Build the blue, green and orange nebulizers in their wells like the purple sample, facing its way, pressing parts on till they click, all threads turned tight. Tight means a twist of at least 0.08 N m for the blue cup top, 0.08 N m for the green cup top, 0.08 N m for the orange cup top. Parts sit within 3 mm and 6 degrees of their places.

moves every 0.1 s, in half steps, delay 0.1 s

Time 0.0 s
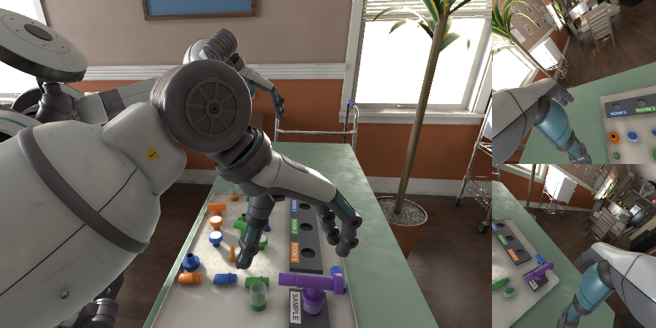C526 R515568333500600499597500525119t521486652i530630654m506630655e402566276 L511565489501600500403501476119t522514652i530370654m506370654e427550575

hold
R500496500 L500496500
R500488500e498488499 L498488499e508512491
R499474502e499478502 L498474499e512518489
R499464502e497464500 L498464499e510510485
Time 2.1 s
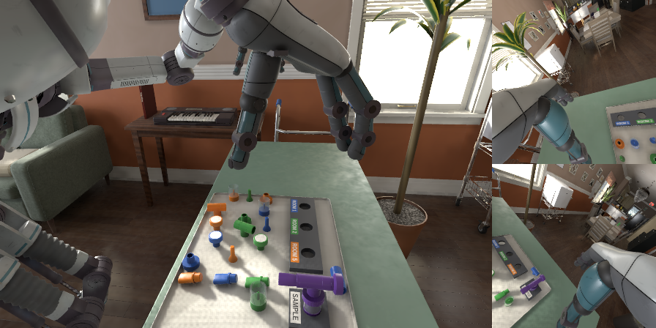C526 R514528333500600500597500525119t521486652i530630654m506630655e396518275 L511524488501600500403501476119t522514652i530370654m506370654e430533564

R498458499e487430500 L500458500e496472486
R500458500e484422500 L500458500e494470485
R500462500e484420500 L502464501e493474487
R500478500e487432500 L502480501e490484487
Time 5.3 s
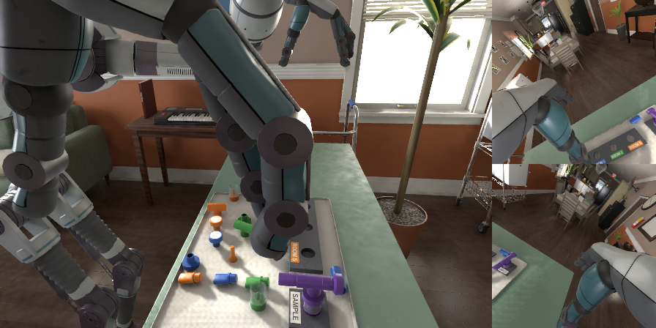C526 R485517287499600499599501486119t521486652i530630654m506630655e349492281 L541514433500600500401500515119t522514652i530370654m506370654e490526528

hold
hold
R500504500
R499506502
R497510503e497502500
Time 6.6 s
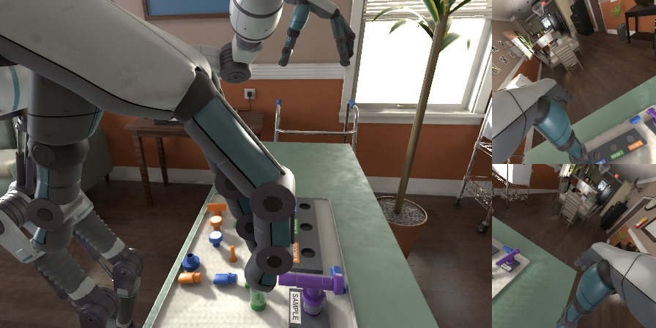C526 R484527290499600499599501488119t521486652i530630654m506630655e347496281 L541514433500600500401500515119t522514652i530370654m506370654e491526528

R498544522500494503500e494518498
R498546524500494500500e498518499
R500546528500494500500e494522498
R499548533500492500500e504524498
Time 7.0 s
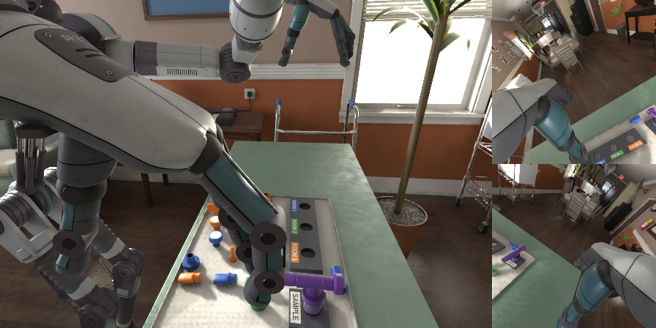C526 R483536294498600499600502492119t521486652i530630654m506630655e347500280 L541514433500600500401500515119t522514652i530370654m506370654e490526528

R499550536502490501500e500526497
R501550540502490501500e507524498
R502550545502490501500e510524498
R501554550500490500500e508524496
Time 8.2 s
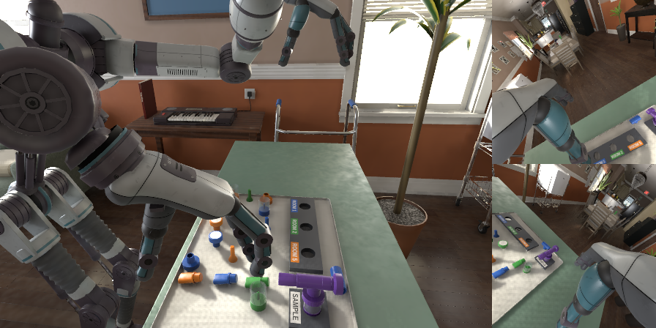C526 R483566324498600499599503516119t521486652i530630654m506630655e352514279 L541514433500600500401500515119t522514652i530370654m506370654e491526528

R492552589503480500500e527514499
R493542585501480498500e524514499
R493532569501484498500e521508499
R489528561502486501500e517508498
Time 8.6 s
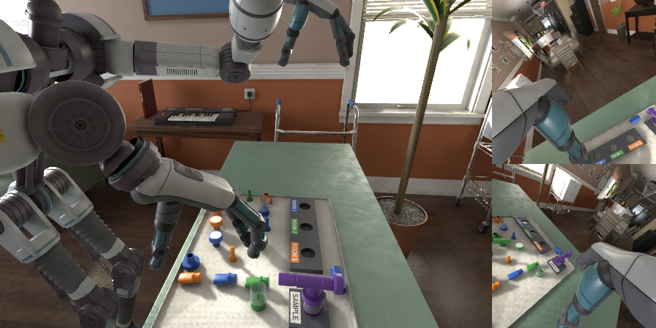C526 R482573338499600500596501527119t521486652i530630654m506630655e357516279 L541514433500600500401500515119t522514652i530370654m506370654e490526528

R487522557501486498500e522504502
R487520554501486498500e516500500
R488520550501486498500e516500500
R488518547500488500500e520498501
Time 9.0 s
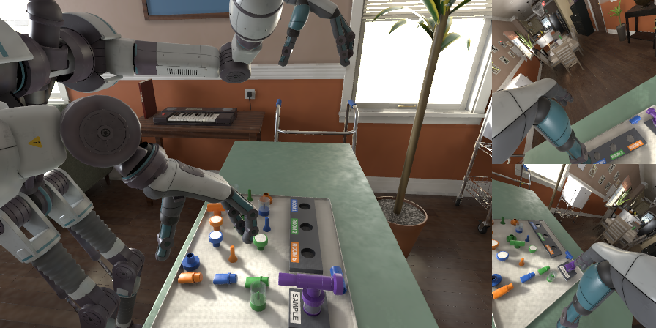C526 R480578350500600500593500537119t521486652i530630654m506630655e360517279 L540514433500600500401500515119t522514652i530370654m506370654e490526528

R487516544500490500500
R488512540500490500500
R488512534500490500500
R489510530500492500500e513496500
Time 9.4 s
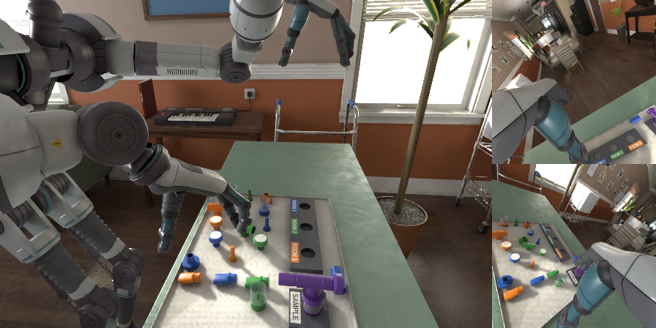C526 R478582360500600500590500544119t521486652i530630654m506630655e364518279 L541514433500600500401500515119t522514652i530370654m506370654e491526528

R490508525500492500500e508494499
R491506521500494500500e506496499
R492506516502496501500e507494501
R494504513502496501500e506496499 L500502500
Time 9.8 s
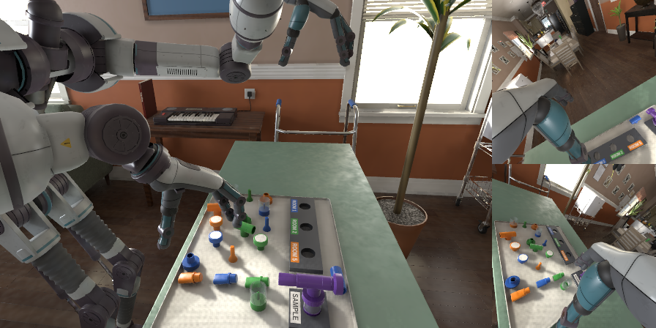C526 R475584365500600499587500549119t521486652i530630654m506630655e366517279 L541514433500600500401500515119t522514652i530370654m506370654e490526528

R498502509
R498502506
hold
hold
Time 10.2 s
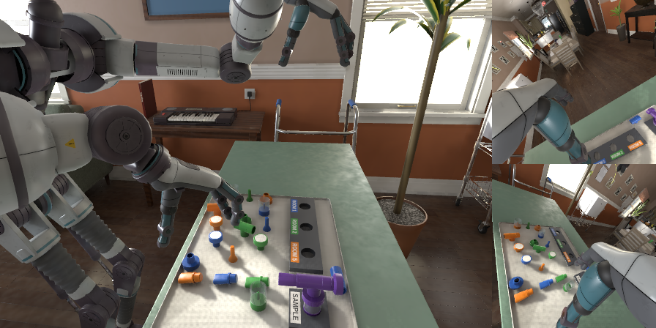C526 R475584367500600500586500551119t521486652i530630654m506630655e367517279 L541514433500600500401500515119t522514652i530370654m506370654e491526528

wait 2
Ri498500500m500488500
Ri495500500m500458491
Ri493500499m501433464
Ri494500499m502442446
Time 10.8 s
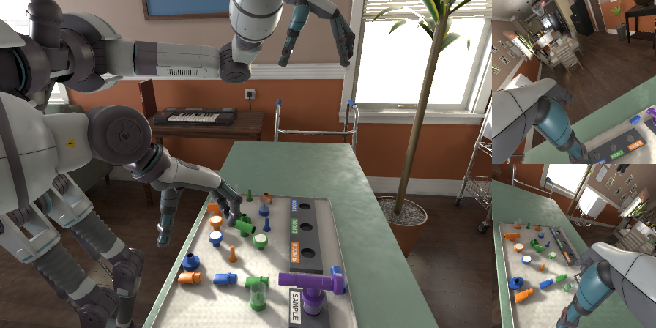C526 R474584367499600500586500551114t521486652i528629654m506613653e367517279 L541514433500600500401500515119t522514652i530370654m506370654e491526528

Rm501469455
Rm500494477
Rm501499489
Rm501499494
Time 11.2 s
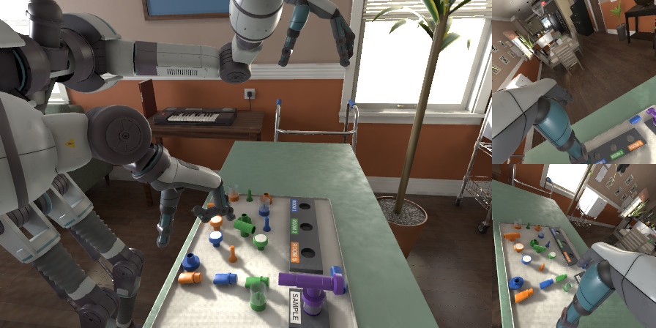C526 R474584367500600500586500551086t521486652i522629653m508555599e367517279 L541514433500600500401500515119t522514652i530370654m506370654e491526528

hold
hold
hold
R493508499t500503501i500489502 L497510503500502500500t500497501i500503501m500503500e497498513
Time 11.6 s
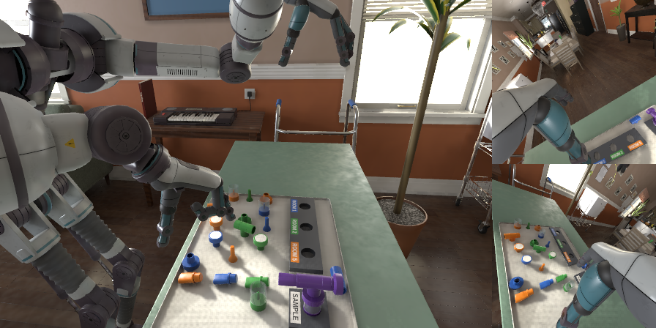C526 R474584367500600500586500551085t521486652i522629653m509554593e367517279 L541514433500600500401500515119t522514652i530370654m506370654e491526528

R483518502501502498500t500507501i500486502 L493524505500504500500t500494501i500507501m500507500e493498528
R469536503501506498500t500510501i500485501 L487544513500508500500t500491501i500510501m500510500e487498551
R458548504498508499500t500510500i500489500 L482564519500510500500t500489500i500510500m500511500e480500572
R457548506500508500500t500510500i500489500 L477586525500514500500t500489500i500509500m500511500e475524575
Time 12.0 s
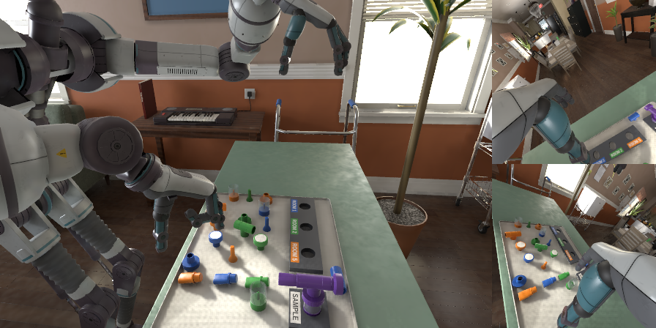C526 R470590368500600500588500548068t522495653i522613654m509554593e364517279 L539521434501600500402500519106t522506653i530380655m506378654e489526534

R467536506500506500500t500510500i500489500 L476598527499516502500t499489500i500510500m500511500e470550569
R482524503500504500500t500511500i500489500 L474606528499518502500t499490500i500510500m500511500e465566562
R494514501t500511500i500490500 L476606527499518502500t500489500i500510500m500511500e461562561
R498508499t500511500i500490500 L474606528499518502500t500489500i500510500m500511500
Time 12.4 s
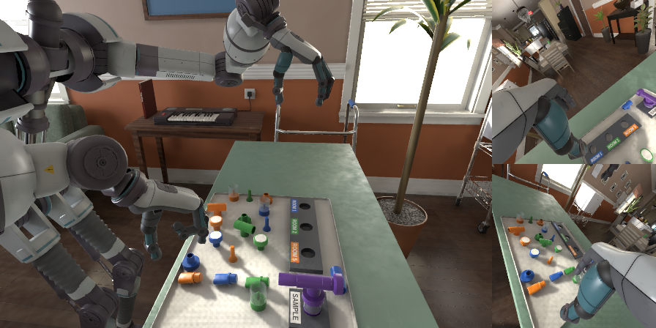C526 R464597368501600500589499545049t522508653i522600654m509554593e360518279 L534541440501600500405501530079t521492653i530393655m506392654e483534548

R500506500t500511500i501489500 L473604527500516500500t500489500i500511500m500511500
R500506500t500511500i501489500 L472604529500516500500t500490500i500510500m500505500e454570547
R500508500t500510500i501490500 L473604527500518500500t500498500i500505500m500505500e451566548
R500508500t500510500i500496500 L473606527499518502500t500498500i500503500m500504500e448554551
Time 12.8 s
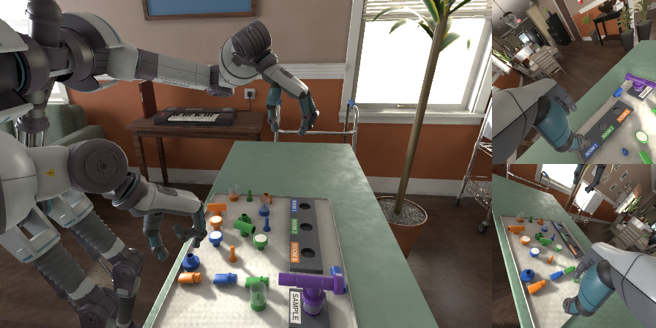C526 R464598368500600500589500545029t522521653i523586655m509554593e360518279 L528563445501600500409501542054t521479653i530405655m506403654e474547559

R500508500t500510500i500497500 L474602525499516502500t500502500m499500500e448542551
R500510500t500502500i499500500 L473604527500516500500t501493499i500506499m500501499e448538548
R500512500t500507498i501489498m500500499 L473604527500518500500t500499500i500501500m500501500e448534548
R500510500t499500500i500499500m500500501 L473604527500518500500t500498500i500501500m500501500e448530545
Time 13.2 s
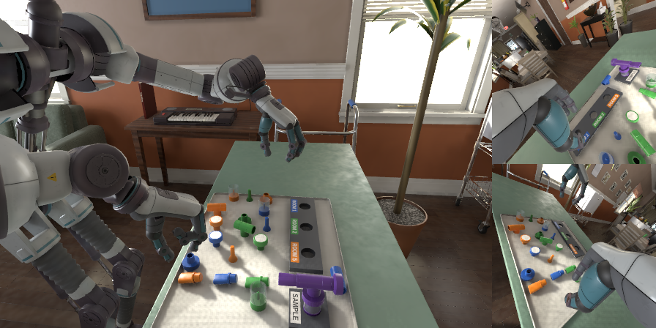C526 R464600368500600500589499545018t522530653i523583655m509554593e361518279 L522585451501600500415500553049t522477653i530410654m506406654e463557570

R500510500t500503500m500500501 L473602527500518500500i500498500m500501500e450528542
R500510500t500502501i499504501 L473604527500518500500m500501500e450526539
R500512500t501508498i501492498m500500499 L474602528499516502500e454524535
R500510500t502520495i504479494m500499496 L478586524499514502500i500499500e462516528
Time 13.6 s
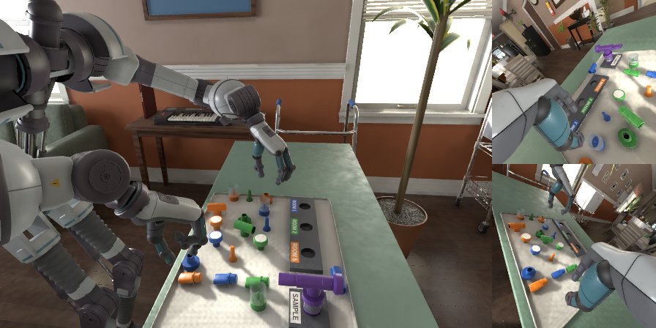C526 R464602368500600500589500545014t522534653i523581655m509554593e361519279 L517606456501600500423500563049t521477653i530408654m506407654e453563578

R500512500t500501500i500501500m500500499 L482572519500512500500e470512522
R500508500t499494502i498510503m500500501 L488544511
R500508500 L494526508500504500500
R500508500i499505501 L497512503
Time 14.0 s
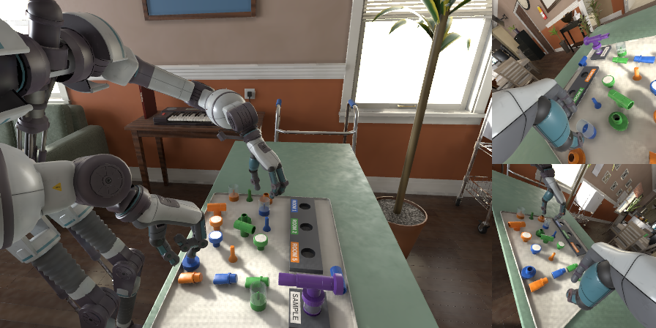C526 R464604368500600500589500545009t522537653i523579655m509554592e362519279 L514619460501600500427500569049t521477653i530407654m506408654e447566583

R501508498
R500508500
R498508499
R498506499
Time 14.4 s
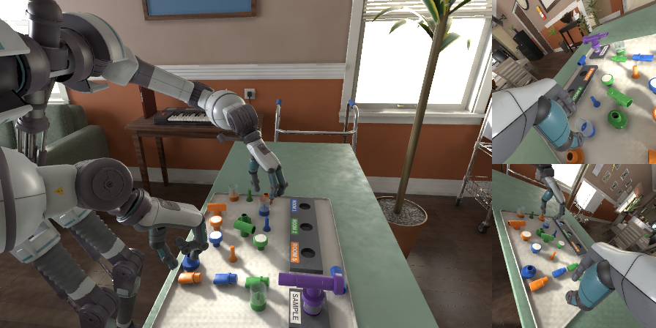C526 R464606368500600500589500545012t521535653i523581655m509554593e362520279 L514620460501600500428500569049t521477653i530407654m506408654e446566583

R500504500
R500504500
R500504500
hold
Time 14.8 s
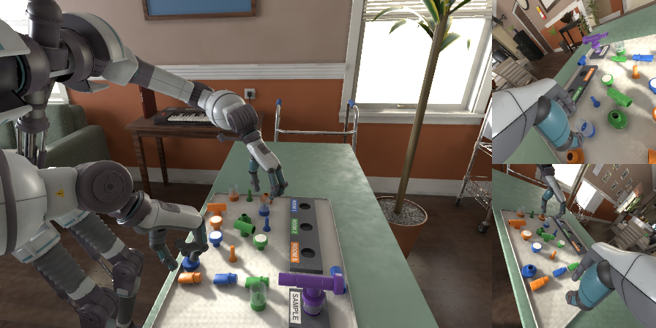C526 R464607368500600500590500545013t521535653i523581655m509554593e362520279 L514620460501600500428500569049t521477653i530407654m506408654e446566583

R500502500
hold
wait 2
L497502497
L494506495
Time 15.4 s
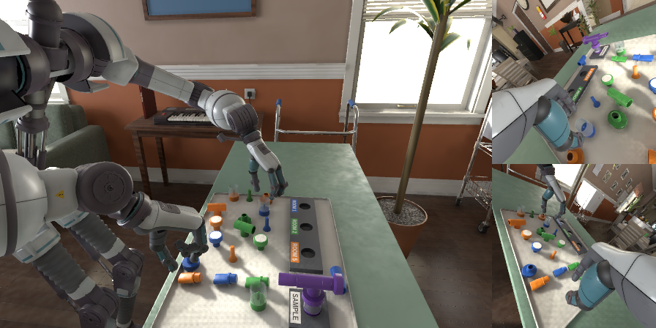C526 R464607368500600500589500545013t521535653i523581655m509554593e363520279 L514620460501600500428500569049t521477653i530407654m506408654e446566583

L491516492
L492524494
L495530496
L498530499
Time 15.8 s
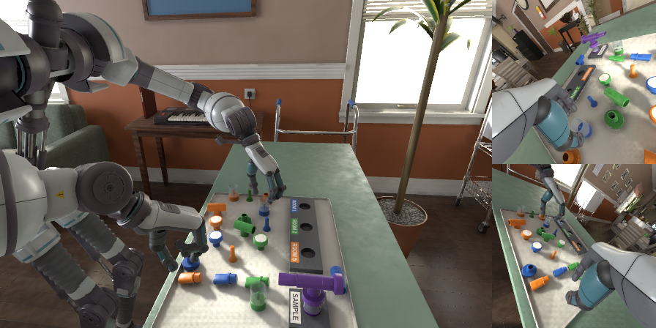C526 R464607368500600500589500545013t521535653i523581655m509554593e363520279 L512623459500600500428500569049t521477653i530407654m506408654e445568582

L500524500
L500516500
hold
hold
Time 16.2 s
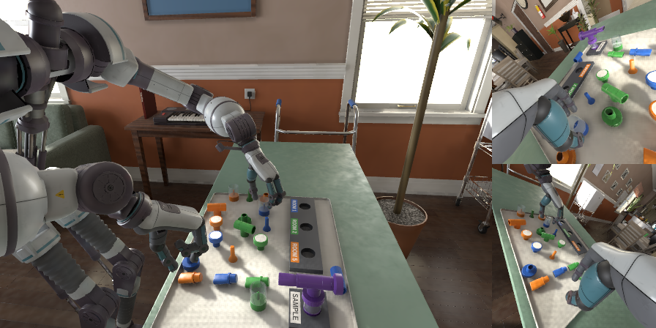C526 R464607368500600500589500545013t521535653i523581655m509554593e363520279 L512628458500600500428500569049t521477653i530407654m506408654e444570582

hold
Lt500498500i500501500m500501500
Lt500495500i500505500m500505500
hold
Lt500496500i500505500m500504500
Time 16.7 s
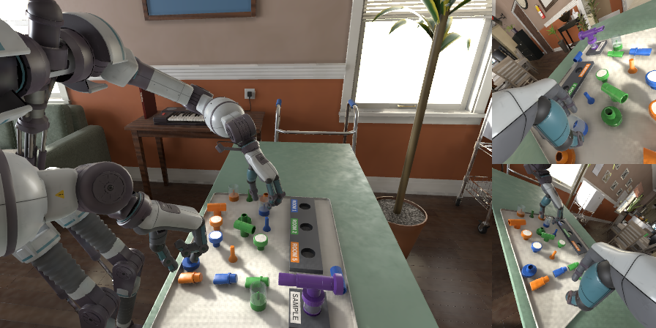C526 R464607368500600500589500545013t521535653i523581655m509554593e363520279 L512628458500600500428500569043t522474653i530410654m506410654e444570582

Lt500496500i500505500m500504500
Li500505500m500504500
Lt500496500i500505500m500504500
Lt500496500i500505500m500504500
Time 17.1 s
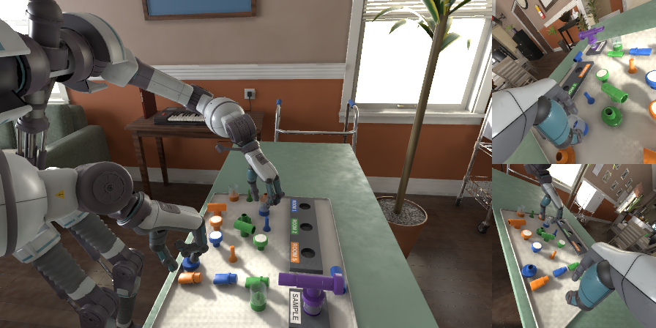C526 R464607368500600500589500545013t521535653i523581655m509554593e363520279 L512628458500600500428500569034t522470653i530416655m506415654e444570582

Lt500501500i500502500m500505500
Lt500497500m500501500
Lt500491498i500504499m500501499
Lt501486497i500507498m500501499
